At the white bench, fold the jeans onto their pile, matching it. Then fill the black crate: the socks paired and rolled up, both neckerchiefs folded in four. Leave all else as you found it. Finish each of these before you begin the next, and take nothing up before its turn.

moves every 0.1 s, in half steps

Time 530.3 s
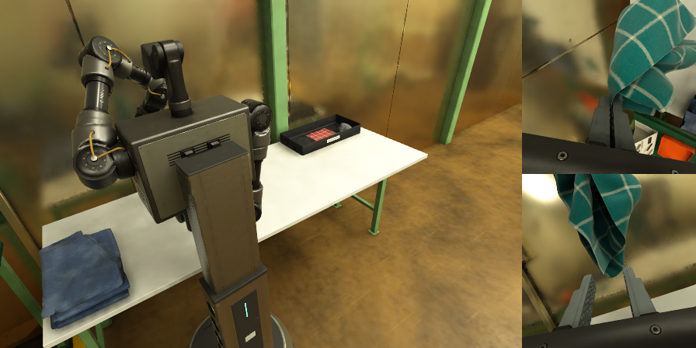C533 R369692545435474572567525570035e476695492 L357632563438571533511550414002e370545504

hold
hold
hold
hold
hold
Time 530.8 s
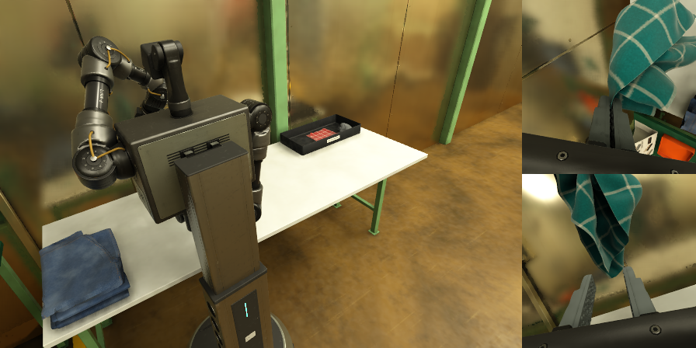C533 R369692545435474572567525570035e476695492 L357632563438571533511550414002e370545504

hold
hold
hold
hold
hold
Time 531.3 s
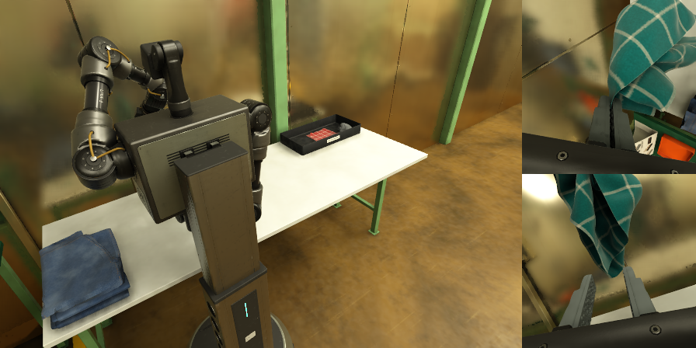C533 R369692545435474572567525570035e476695492 L357632563438571533511550414002e370545504

hold
hold
hold
hold
hold
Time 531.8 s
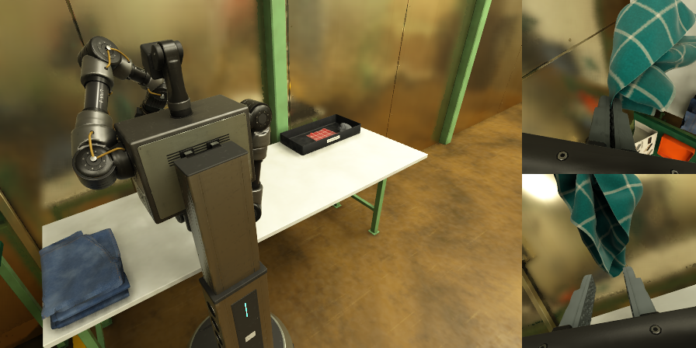C533 R369692545435474572567525570035e476695492 L357632563438571533511550414002e370545504

hold
hold
hold
hold
hold
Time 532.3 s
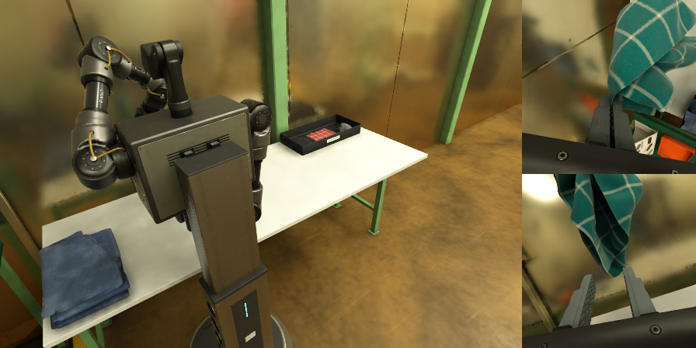C533 R369692545435474572567525570035e476695492 L357632563438571533511550414002e370545504

hold
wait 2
R493496507
R486492517
R480492523
R482494521e479498524
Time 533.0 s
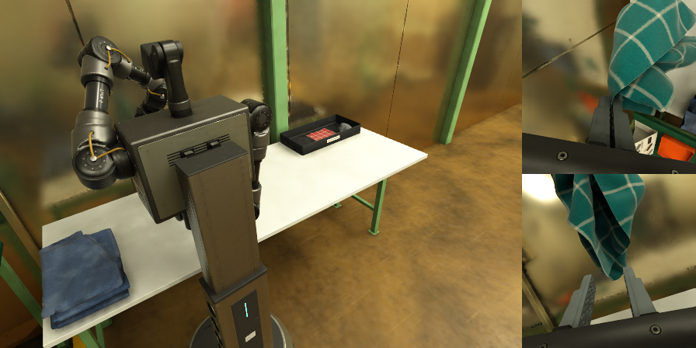C533 R367691547435474572567525570035e473695494 L357632562438571533511550414002e370545504

R480492520e480498528
R482490521500500500497e480498528
R482492521e480498523
R483492520
R480492520
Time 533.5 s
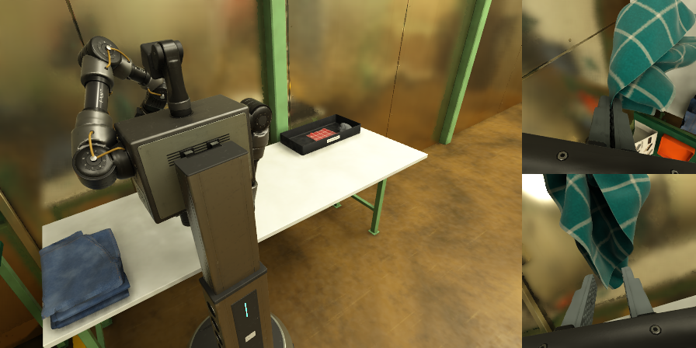C533 R362689553435474572567525570032e468694501 L357632563438571533511550414002e370545504

R482492518e482498521
R487494513
hold
hold
hold
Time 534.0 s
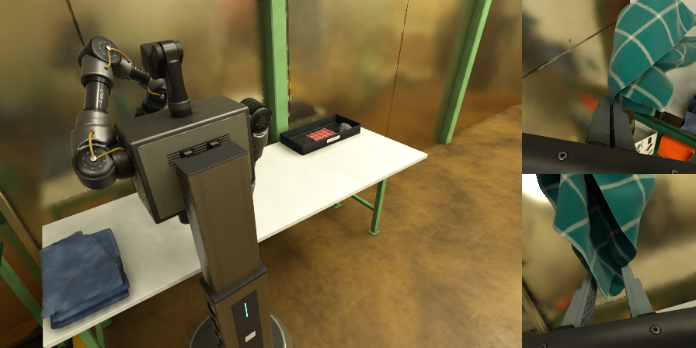C533 R359688556435474572567525570032e466694503 L357632563438571533511550414002e370545504

hold
hold
hold
hold
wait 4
R500500500500500500468
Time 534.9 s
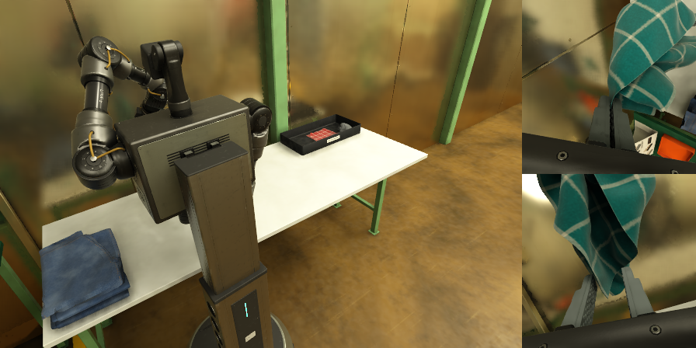C533 R360688555435474572567525570032e466694503 L357632563438571533511550414002e370545504

hold
hold
hold
hold
hold
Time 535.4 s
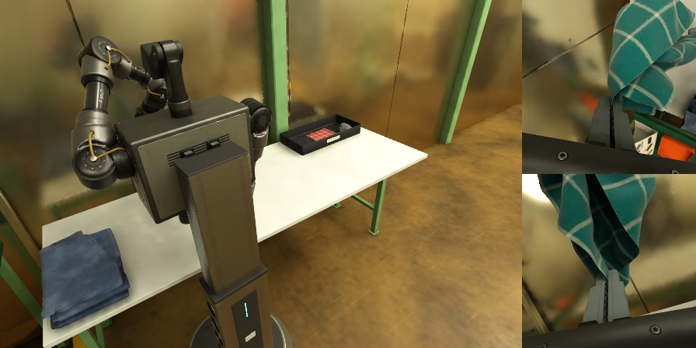C533 R360688555435474572567525570002e466694503 L357632563438571533511550414002e370545504

hold
hold
hold
hold
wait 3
R524494513493488493500 L499504499508498497500
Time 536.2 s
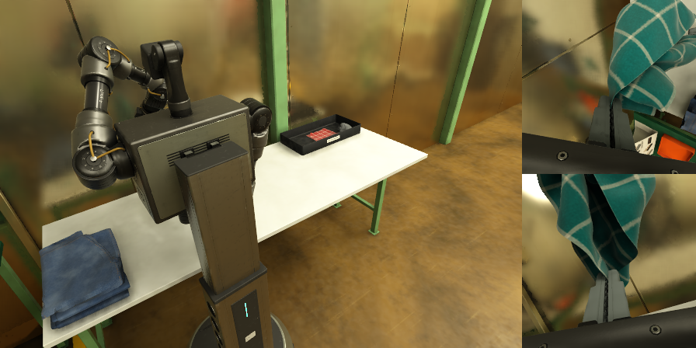C533 R360688555435474572567525570002e466694503 L357632563438571533511550414002e370545504

R547488524486476486500 L496508499516494493500
R561482530482470484500 L496510499520492491500
R557476528482470484500 L496512499518492490500
R551472525482468484500 L493514496518492490500
R545468525482468484500 L489516494518490490500
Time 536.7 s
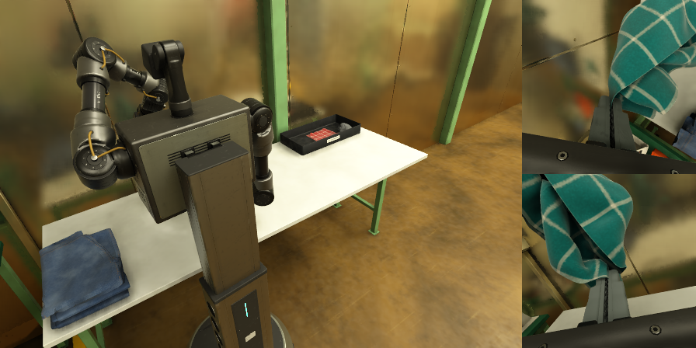C533 R372684562418493557553529580002e491695522 L356635562441570540521561423002e365545504

R541466524482468484500 L489518494520490491500
R538464524483470483500 L490520496521492490500
R538462527489476477500 L493522496521494487500
R533458527496484470500 L492522494523496483500
R528452525501488467500 L490524493523498480500
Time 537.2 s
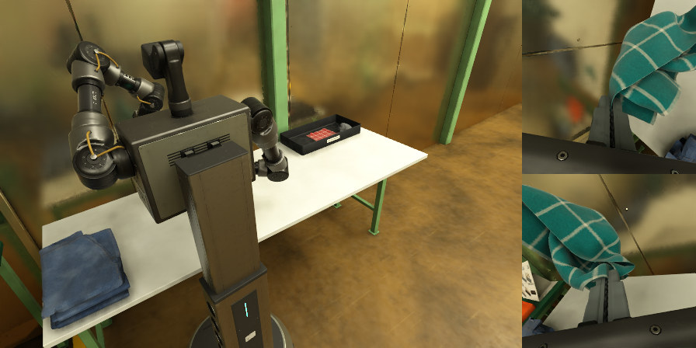C533 R382675568408513538540532586002e508683550 L354639561444568547531570436002e358548504

R527448524503488466500 L487528490524498479500
R524446521503488469500 L489530492523498480500
R525444523503488469500 L492530494521500482500
R523444523501490470500e472336633 L493530496520500483500e463520497
R521444524501490470500e455328613 L492530492520498483500
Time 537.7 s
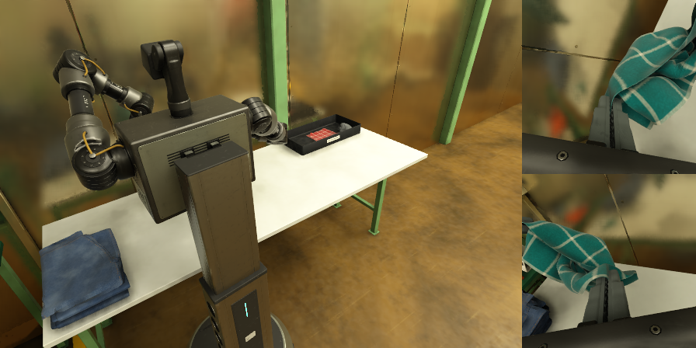C533 R389660574412538530538517591002e508652582 L351647559456566561546575452002e347553503

R517442523501490467500e439324595 L489530489520498483500
R516436521503490466500e435320574 L487532487521500482500
R513440521503494469500 L490530490518500484500
R509462514500498480500 L494520494510500490500
L499506499504500496500
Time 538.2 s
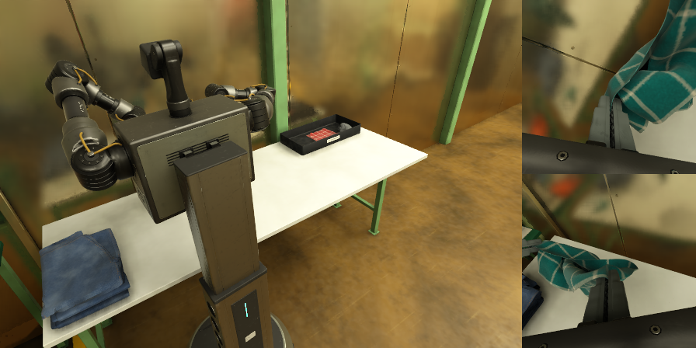C533 R393646579422556526536507593002e497616597 L348654557464562570556574463002e338560503

hold
hold
hold
hold
hold
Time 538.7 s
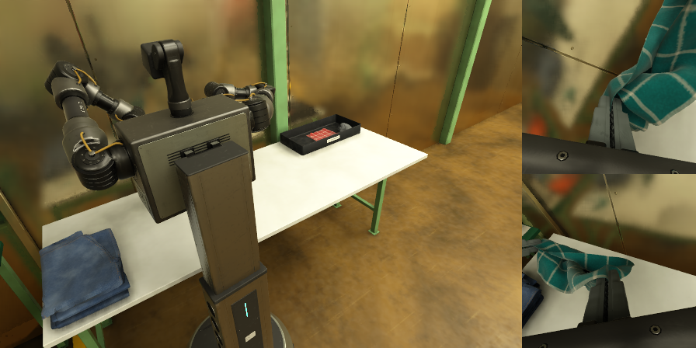C533 R393646579422557526536507593002e496615597 L349654557465562570557574464002e337561503

R496500496
hold
hold
R499498499501498499500
R499498499
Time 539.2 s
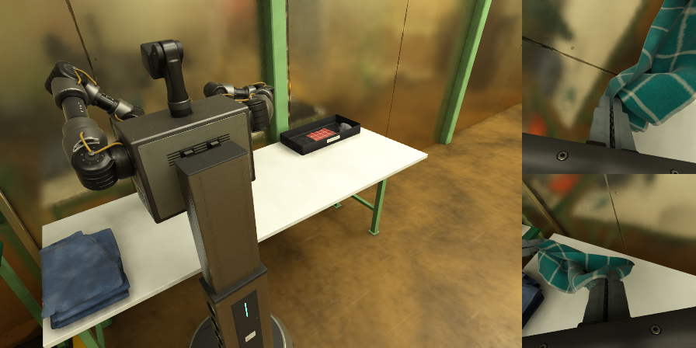C533 R392646579422557526536507593002e495615597 L349654557465562570557574464002e337561503

hold
hold
hold
hold
hold
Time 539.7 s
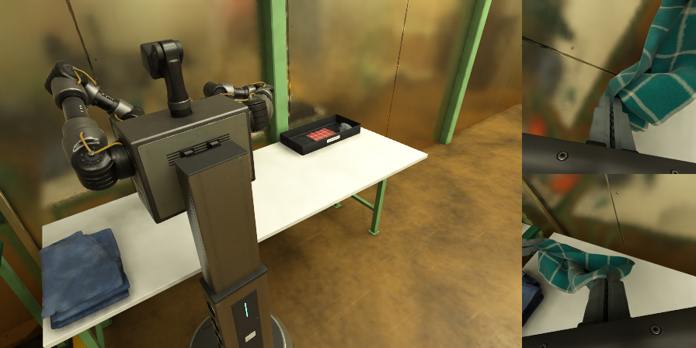C533 R392646579422557525535507593002e495615598 L349654557465562570557574464002e337561503

hold
hold
hold
hold
hold
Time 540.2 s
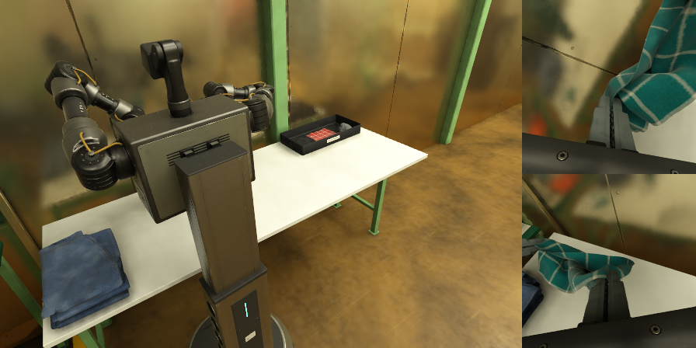C533 R392646579422557525535507593002e495615597 L349654557465562570557574464002e337561503

hold
L500500500500500500534
hold
hold
hold
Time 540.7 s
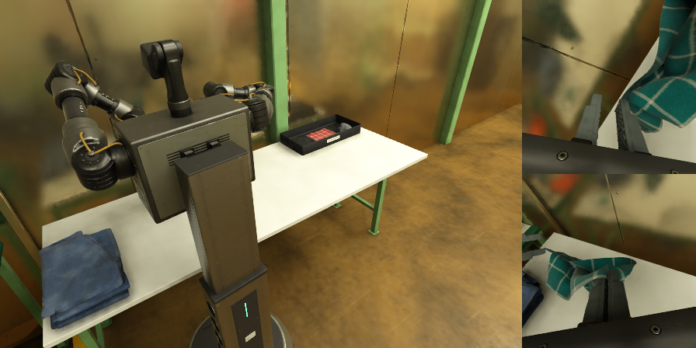C533 R392646578422557525535507593002e495615597 L349655557465562570557574464019e337561503

hold
hold
R500490500506498494500 L496502493503500494500e475510489
R497474503516494487500 L486504480507500484500e424530463
R494462503524490479500e451406507 L474506469510500476500e384548435
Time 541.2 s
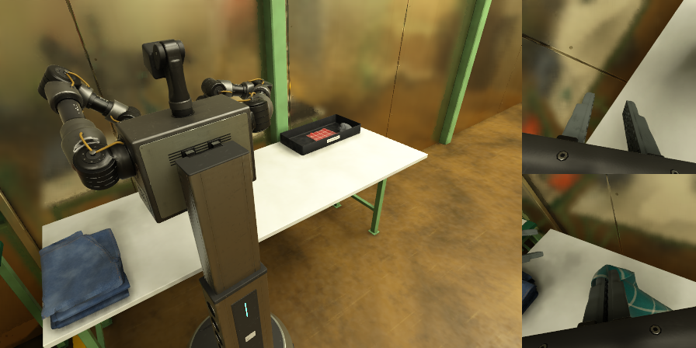C533 R393642579424560527533499594002e492611598 L348655555469562572562571466036e331563500

R490456501528488475500e449386503 L469510463513500473500e375554418
R490456501530488473500e450382496 L470510462514502472500e380558403
R496456504528488475500e453388487 L480508463514502472500e382570386
R500458506527488476500e460394480 L487506467513502473500
R500460506527490476500e460398475 L489508469513502473500
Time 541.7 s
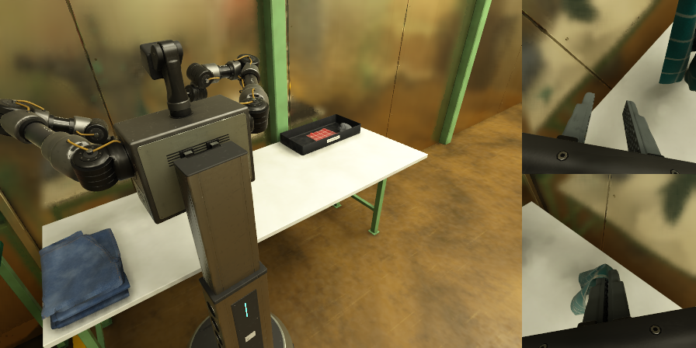C533 R391632580435567535519470593002e481583597 L341657546483559579577558473036e302579476

R497462503528490475500e456404470 L489508472514502472500
R493464501528488475500e459410465 L489510472514502472500
R492466500528488475500e463416463 L491508475514502472500
R494468503527488476500e466418458 L497508477514502472500
R499472504525488475500e467426456 L503508483514502472500
